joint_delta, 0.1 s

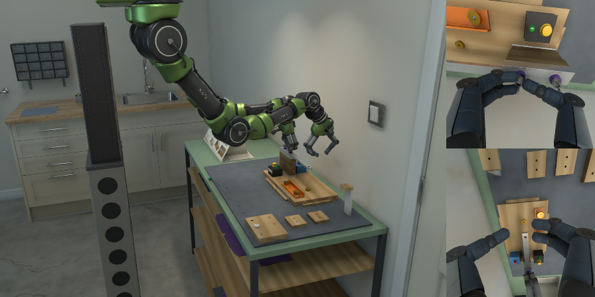R joints -16 31 73 -11 -65 -163, 700 -63 225, 0 0 -100, -100 0 0, 32, tips 0 -25 129, 12 24 130, -12 24 130. L joints -8 32 60 -39 -88 -78, 694 199 158, 19 -4 -98, 0 100 -4, 4, tips 0 11 129, 12 -11 130, -12 -10 130. Torso joints 804. Base. Camera -46 -1343 778, 24 91 -34, 96 -27 -3

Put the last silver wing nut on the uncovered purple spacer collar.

R500500501500500500501t500500500i500500500m500500500 L502490515504516478496t500497498i500503499m500503499 B500500500
